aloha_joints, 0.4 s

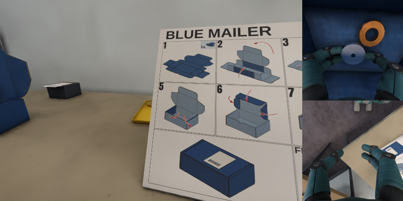R joints 76 105 -45 130 111 -81 -42, 367 -304 942, -1 13 -99, -1 99 13, 44, tips 0 -31 145, 12 30 147, -12 30 146. L joints -42 41 62 102 76 -90 -84, 15 669 788, -1 0 -100, -73 69 1, 43, tips 0 33 130, 12 -28 130, -12 -27 130. Torso joints 409. Base. Head 46 18. Camera 164 67 982, 66 68 -31, 72 -70 0
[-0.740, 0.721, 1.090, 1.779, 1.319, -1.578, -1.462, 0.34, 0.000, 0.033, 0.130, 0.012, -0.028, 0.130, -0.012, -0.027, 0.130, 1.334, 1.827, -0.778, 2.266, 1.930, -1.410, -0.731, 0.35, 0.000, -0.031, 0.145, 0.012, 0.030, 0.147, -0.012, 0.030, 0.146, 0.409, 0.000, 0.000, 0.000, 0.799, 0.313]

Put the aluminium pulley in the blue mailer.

[-0.732, 0.716, 1.074, 1.777, 1.307, -1.566, -1.462, 0.23, 0.000, 0.029, 0.129, 0.012, -0.024, 0.129, -0.012, -0.024, 0.130, 1.334, 1.826, -0.778, 2.266, 1.930, -1.411, -0.730, 0.35, 0.000, -0.031, 0.145, 0.012, 0.030, 0.147, -0.012, 0.029, 0.147, 0.409, 0.000, 0.000, 0.000, 0.798, 0.313]
